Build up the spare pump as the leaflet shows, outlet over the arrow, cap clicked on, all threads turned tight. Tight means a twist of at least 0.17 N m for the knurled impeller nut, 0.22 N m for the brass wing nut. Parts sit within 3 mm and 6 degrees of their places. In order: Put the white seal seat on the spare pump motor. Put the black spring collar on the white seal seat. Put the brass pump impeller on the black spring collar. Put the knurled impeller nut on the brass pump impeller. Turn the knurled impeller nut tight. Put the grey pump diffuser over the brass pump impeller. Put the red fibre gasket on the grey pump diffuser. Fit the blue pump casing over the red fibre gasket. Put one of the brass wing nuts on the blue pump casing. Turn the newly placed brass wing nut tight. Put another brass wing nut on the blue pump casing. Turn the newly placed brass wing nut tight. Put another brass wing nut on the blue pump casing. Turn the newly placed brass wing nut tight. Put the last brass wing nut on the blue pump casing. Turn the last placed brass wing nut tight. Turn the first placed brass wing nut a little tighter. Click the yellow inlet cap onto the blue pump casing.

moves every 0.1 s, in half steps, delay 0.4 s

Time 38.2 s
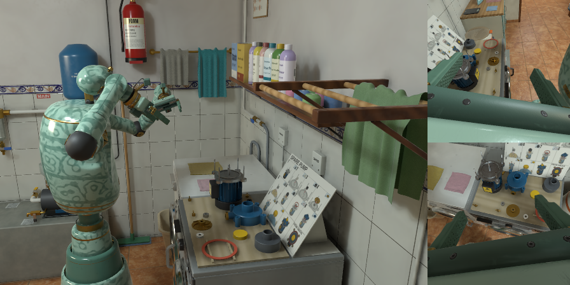C516 R449579599566566536555490417110e398579519 L445593691524535409406532487110e390628763

hold
L498498498
L498494496498502500500
L497490488494504500500e502500498
R498498500 L493482482488506499500e502500498
L491474475484508499500e506500494
L490464469480512499500e511500491
L486456463474514499500e511500491
L484450461468514502500e511502489
L484440461464516504500e515502487
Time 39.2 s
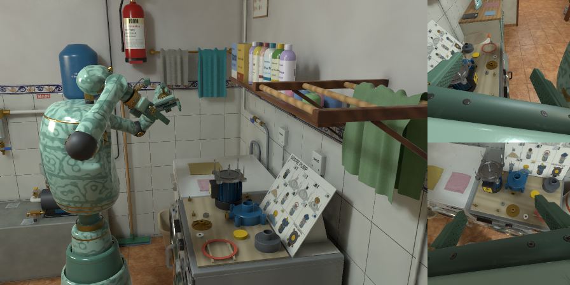C516 R449579599566566536555490417110e398579519 L444591688522531407406531488110e390628763

L484432461459516508500e517502485
L484424465455516511500e517502483
L490418471451516517500e517502481
L497416476449514525500e519500479
L507416482448514531500e519500477
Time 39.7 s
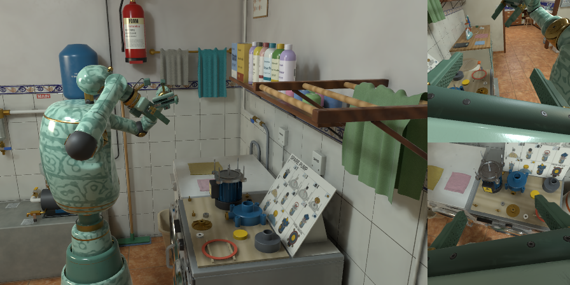C516 R449579599566566536555490417110e398579519 L441579679509506401404528493110e394628760

L521418487448514539500e522500473
L537426492447512547500e522500473
L553440491451510555500e522500473
L569458488456508562500e522498471
L583480483464506570500e522498469
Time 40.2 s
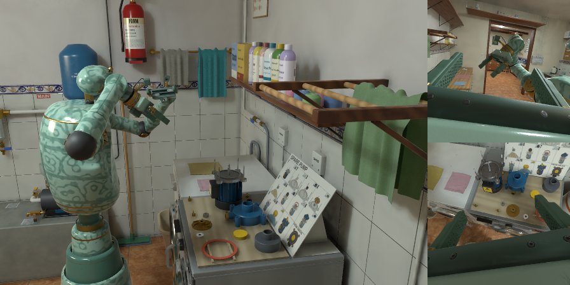C516 R449579599566566536555490417110e398579519 L439557671499463407400506498110e399627755

L592506471472506577500e522496469
L595534457480504577500e522494469
L593558443494496576500e522490469
L584572439512482563500e522482469
L566580438529474548500e524476471
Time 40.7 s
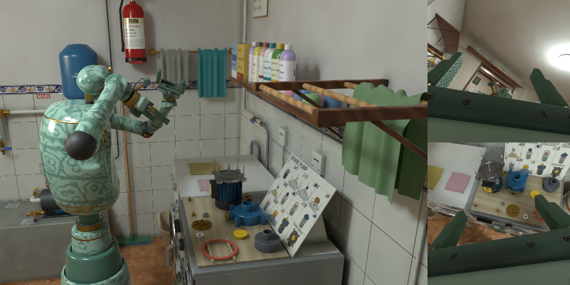C516 R449579599566566536555490417110e398579519 L456543667522433429411456514110e406626748

L549588441540472540500e524474471
L537596444550476537500e522472471
L523600451556480533500e520470471
L508604458558484529500e520472473
L496602468561488525500e518472473
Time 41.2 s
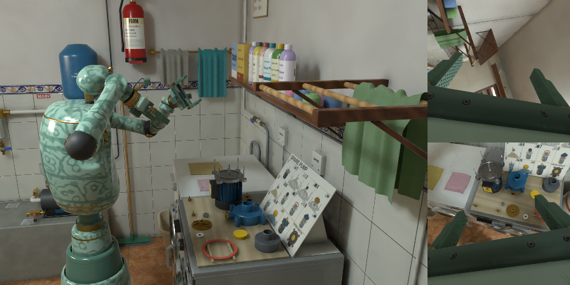C516 R449579599566566536555490417110e398579519 L479559653564459435451413506110e412622739

L487596479563492524500e516470473
L479588487565496520500e513472477
L474580495563500516500e513474475
L474572503561502513500e511476477
L473560511557504511500e509476476
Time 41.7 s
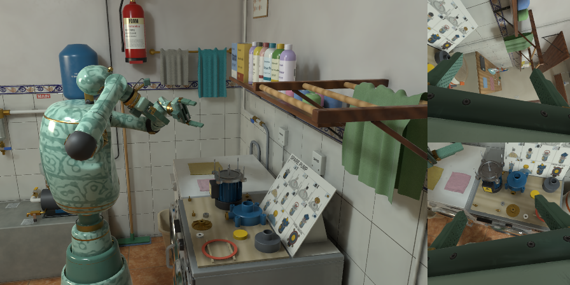C516 R449579599566566536555490417110e398579519 L484586640580513441480414453110e417615731

L475548515554504509500e507480480
L475540515550506507500e507480478
L479530515544506506500e507482480
L483524515538506506500e505484484
L485518513532506504500e503490486
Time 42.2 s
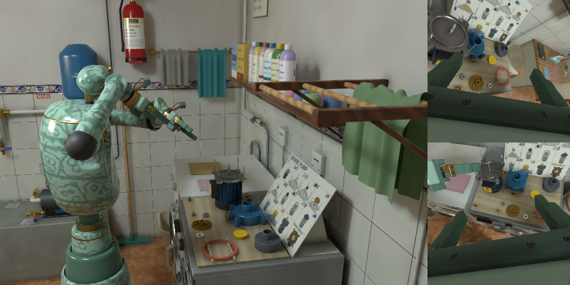C516 R449579599566566536555490417110e398579519 L477607640575553461489452413110e420609725

L487512511526504501500e503490488
L489508509520504501500e502492492
L494504506514504501500e502494494
L496502502508502500500
hold
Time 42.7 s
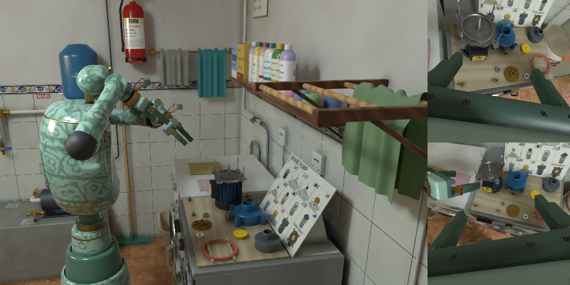C516 R449579599566566536555490417110e398579518 L472616644570568481485489402110e421605721

hold
B501500499
B503498493
B508495484
B513492474
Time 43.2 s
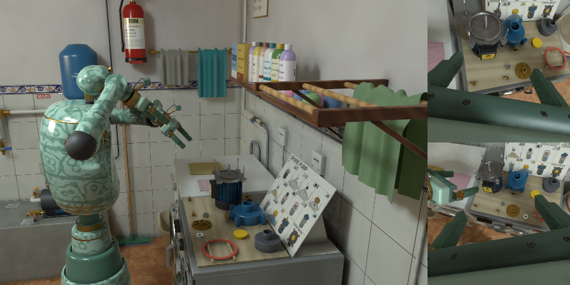C516 R449579599566566536555490417110e398579519 L470617645570570488482500402110e422603719

B517489465
B520486457
L500500500 B523484451
B526482446
B528481442
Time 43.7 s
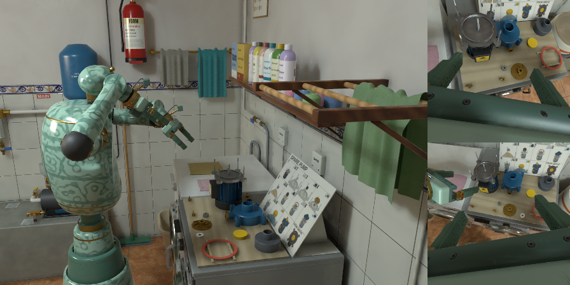C516 R450579593568566532551490415110e396579515 L473617639569570484478500402110e429603715

B529480441
B528480442
B527481444
B525483447
B522485454
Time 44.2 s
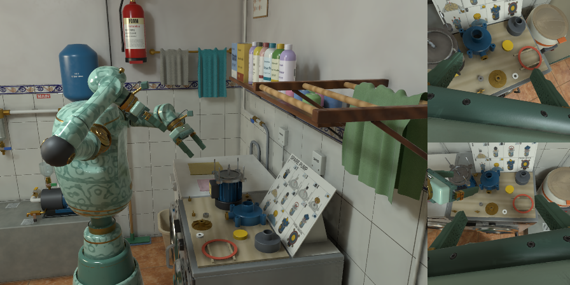C516 R453579569573566519534490407110e385579504 L485617610565571472460500408110e455603693

B519488462
B515491470
B510493479
B505496489
hold
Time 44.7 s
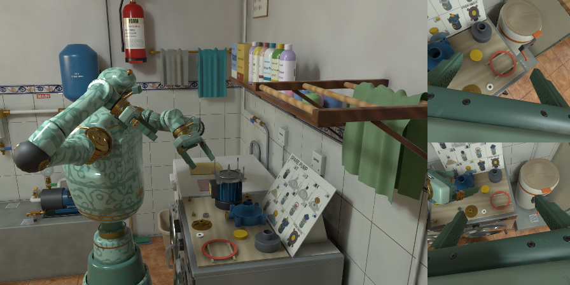C516 R452579543575566504514490402110e371579493 L491617577558571459442500419110e479603664

hold
hold
hold
hold
hold
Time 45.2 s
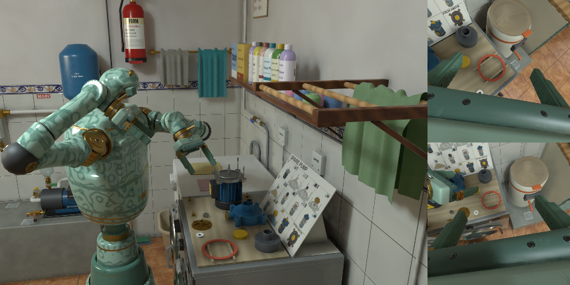C516 R449579535575566499507490401110e366579491 L491617565555571455436500423110e485603654

hold
L503508512502502502500
L505524522506506504488
L504554528508508506500
L502584530510510507480
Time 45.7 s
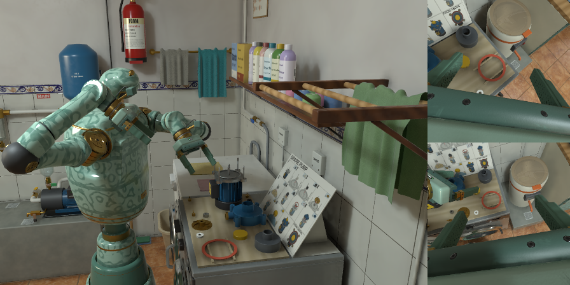C516 R450579535575566499508490401110e366579491 L491617566555571455437500423110e485603654

L497600526510510509500
L493602522510508509486e490566530
L489604517510508509500e487566525
L487604513510508509485e485560523
L485604511508508508500
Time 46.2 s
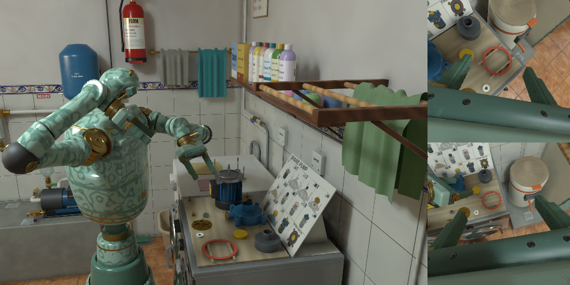C516 R450579536575566499508490401110e366579491 L492629571549575456432502427081e486611661

L483604511508508508500
L481600509508506508500
L481590509508506506500
L483572509506504504500
L489548511504502502500
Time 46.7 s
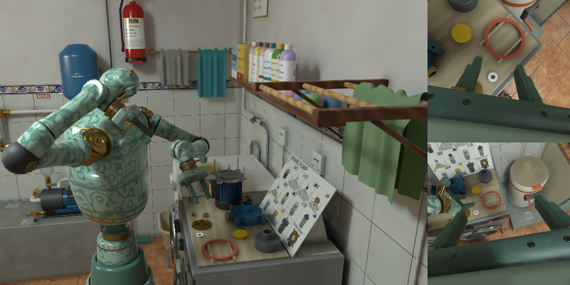C516 R450579535575566499508490401110e366579491 L489657576539583459426502432052e482627668

L494524508
hold
hold
hold
hold
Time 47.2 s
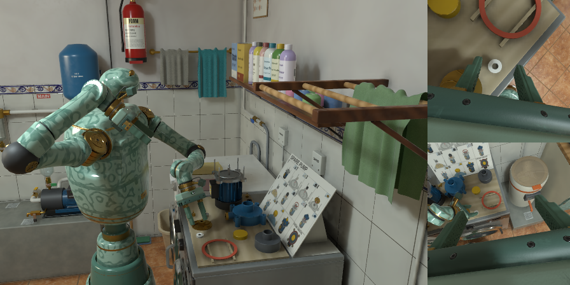C516 R450579535575566499508490401110e366579491 L484679578533587463423502436052e478637670

hold
hold
L500498500
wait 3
L502516498500500502500
L504534496
L504544496
L504546496
L504538496
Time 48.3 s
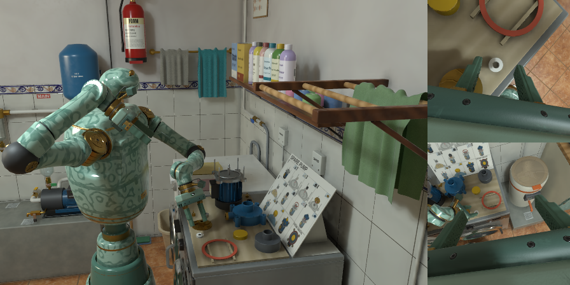C516 R450579535575566499508490401110e366579491 L484680579533587463423502436052e478637671

L502526498
L500514500
hold
hold
L500498500500500500460
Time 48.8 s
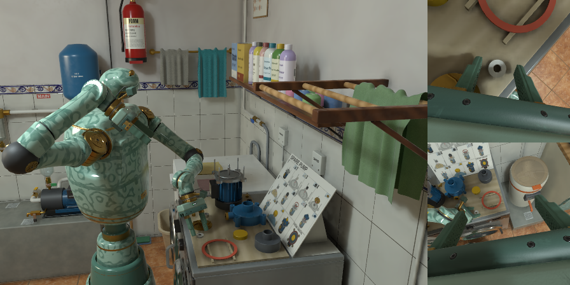C516 R450579535575566499508490401110e366579491 L485691577532587463423501436052e475641670

L500498500500500500460
L500498500500500500460
L498500500500500500471
hold
hold
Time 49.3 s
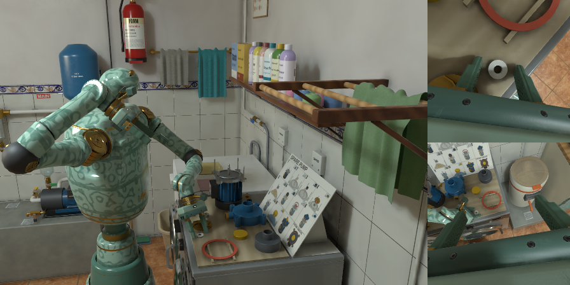C516 R450579535575566499508490401110e366579491 L486693577532587463423501436038e474642670

L500498500
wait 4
L504476506498498500500
L511452513498494500500
L524434527500490500500e517478519
L536422540500484500500
L543418551500480500500
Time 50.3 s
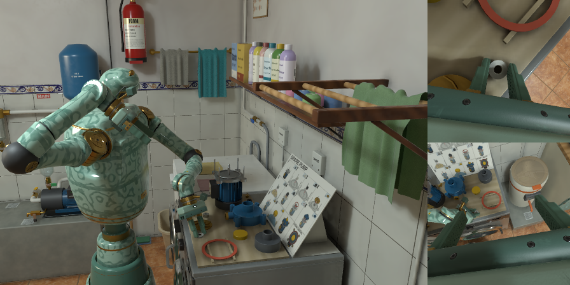C516 R450579535575566499508490401110e366579491 L485692577532587463423501436028e474642670

L547420557502478500500
L547424563502478500500
L546426567502476500500
L548428571502474500500
L548430573500474500500
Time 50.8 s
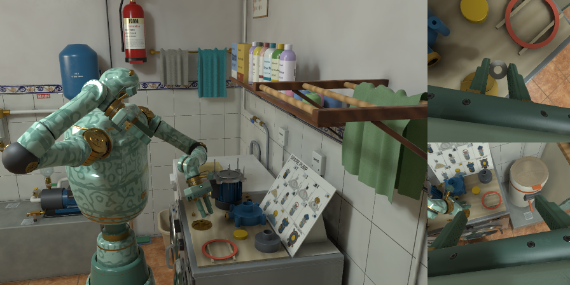C516 R450579535575566499508490401110e366579491 L494673587537587467432500426028e480635676

L546434577500472500500
L546438581502472500500
L543442587502472500500e503458554
L539446590502470500500
L535454594502470500500
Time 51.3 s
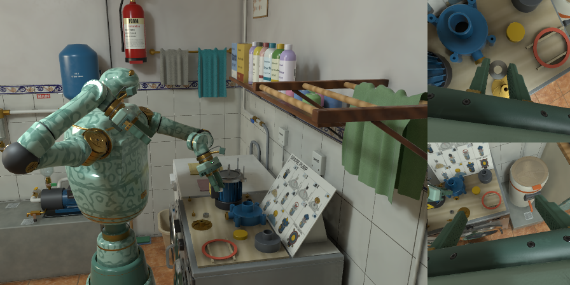C516 R450579535575566499508490401110e366579491 L507653606544587476451500413028e486622689

L530462600500470500500
L518478601500472502500
L507494597502476502500
L496508576502484502500
L487518549
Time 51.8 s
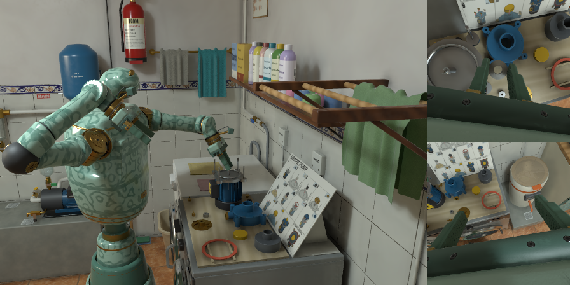C516 R450579535575566499508490401110e366579491 L518639630549586489476501403028e486610704

L491514524
L498506508500498500500
hold
hold
L498498500
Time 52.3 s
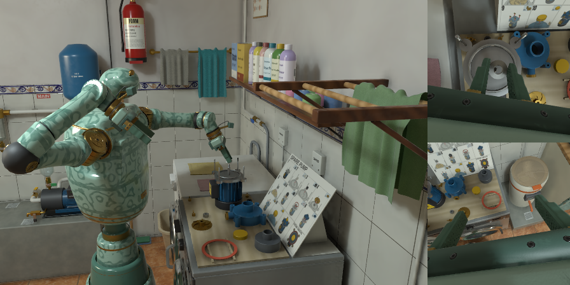C516 R450579536575566499508490401110e366579491 L518639650549587496491501400028e480607721

hold
L500502500
L500504498502500500500
L500506500
L500508500
L498512500
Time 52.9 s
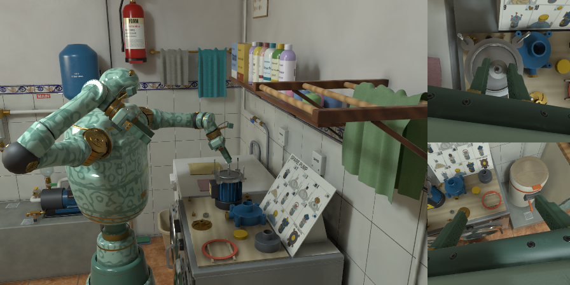C516 R450579536575566499508490401110e366579491 L518640650549587497492501400028e479607722

L498512500
L500510500
L500510500
L498510500
L498510500
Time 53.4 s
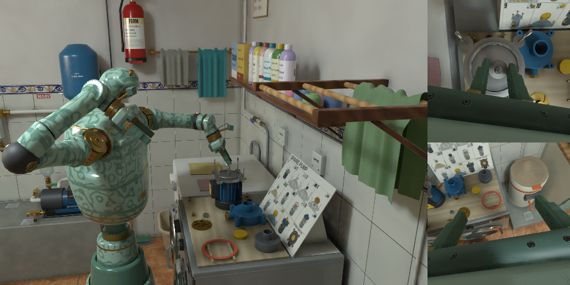C516 R450579536575566499508490401110e366579491 L518642650549587497492502400028e479608721

L500510500
L500510500
L498510500
L500512500
L500512500
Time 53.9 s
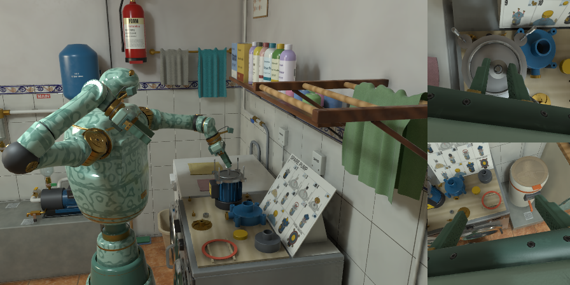C516 R450579536575566499508490401110e366579491 L518645650549587497492502400028e479610721

L498510500
L498510500
L500510500
L500510500
L498510500
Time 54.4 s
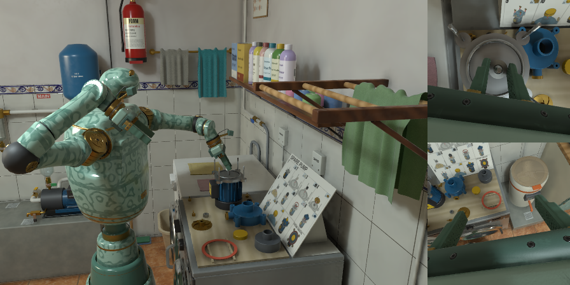C516 R450579536575566499508490401110e366579491 L518648650549587497492502400028e478612722

L498510500
L500510500
L500510500
L498510500
L498510500
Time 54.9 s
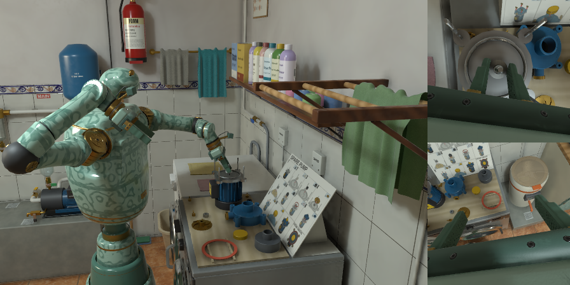C516 R450579536575566499508490401110e366579491 L518651650549587498492502400028e477614722

L500510500
L500506500
hold
hold
L498502500500500502514
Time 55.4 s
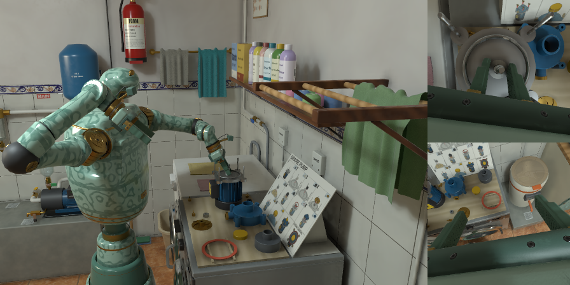C516 R450579536575566499508490401110e366579491 L518654650549587497492502400028e477615722

hold
L500500500
hold
L500486500
L500462500500500498500
L498440500502498506500
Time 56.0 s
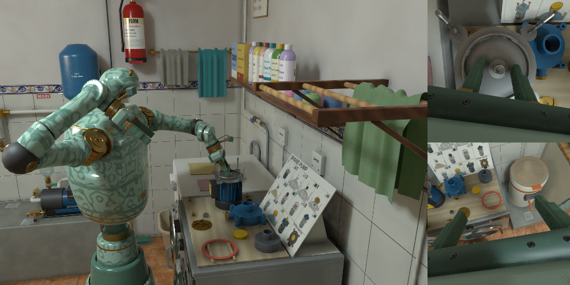C516 R450579536575566499508490401110e366579491 L518655650549587497492502400042e477616722

L494426504501494520500
L493428512500480534500
L491442526497458546500
L490460533495440548500
L494470538492430540500
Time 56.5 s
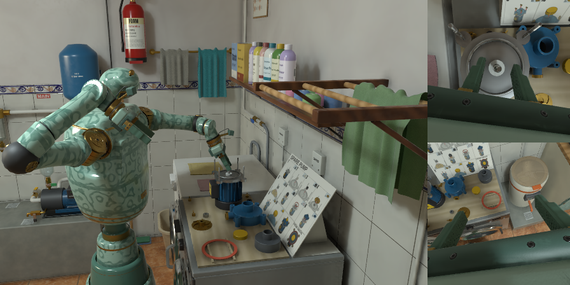C516 R450579536575566499508490401110e366579491 L517646650546589498493502400042e478611721

L496480538488424529500
L498486538487422523500
L500492534487422519500
L502496532487420515500
L506498532487420509500
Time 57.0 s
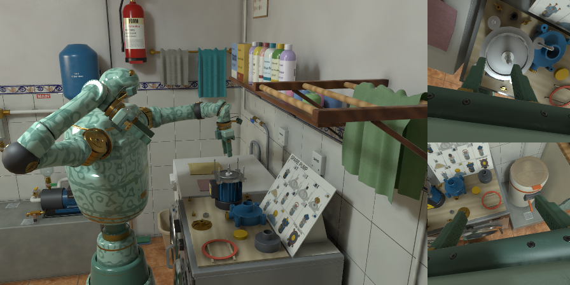C516 R450579535575566499508490401110e366579491 L516633658509599505541501409042e481593719

L508502533488420505500
L508504531488420503500
L510506529488420501500
L512510529490420499500
L512512529492418498500
